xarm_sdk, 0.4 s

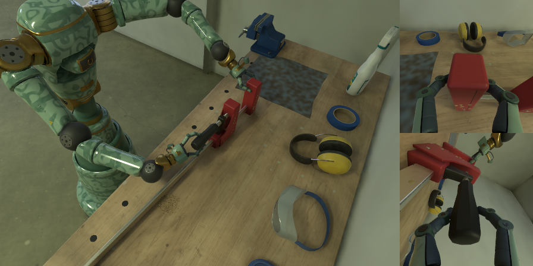R 574 16 982, 36 92 15, -50 5 87, 27, tips 0 -21 96, 0 17 96. L 604 310 1002, 89 -10 -44, -11 -99 -1, 31, tips 0 22 96, 0 -20 96. Camera 820 -404 1614, -32 54 -78, 83 55 4
right.set_servo_cartesian([573.7, 16.4, 981.7, 80.0, 28.5, 153.8])
right.set_gripper_position(281)
right.move_thumb(0.0, -20.9, 95.9)
right.move_index(0.0, 17.5, 95.9)
left.set_servo_cartesian([604.2, 309.6, 1002.0, -178.4, -64.2, -8.0])
left.set_gripper_position(319)
left.move_thumb(0.0, 21.8, 95.9)
left.move_index(0.0, -20.4, 95.9)

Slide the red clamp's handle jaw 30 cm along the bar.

right.set_servo_cartesian([563.0, -68.8, 983.3, 78.2, 27.7, 149.3])
right.set_gripper_position(127)
right.move_thumb(0.0, 13.1, 74.9)
right.move_index(0.0, -22.4, 63.0)
left.set_servo_cartesian([603.8, 309.6, 1012.3, -178.4, -64.7, -8.0])
left.set_gripper_position(165)
left.move_thumb(0.0, -9.7, 79.4)
left.move_index(0.0, 19.4, 65.8)
